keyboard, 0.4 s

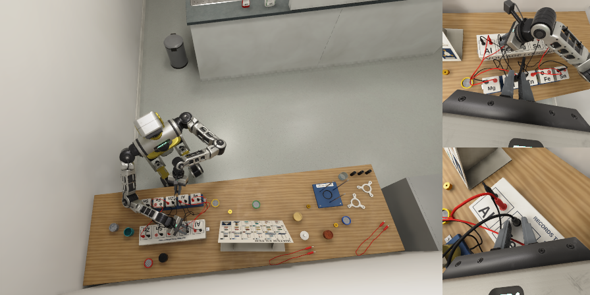R -315 1605 147, 57 78 -26, -41 0 -91, 23. L -341 1409 354, -15 79 -60, -97 0 25, 11. Base. Camera 2467, -5 91 42, 100 5 0

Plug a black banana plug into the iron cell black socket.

R> a25 r52 w12 L> a29 f7 s7 x10
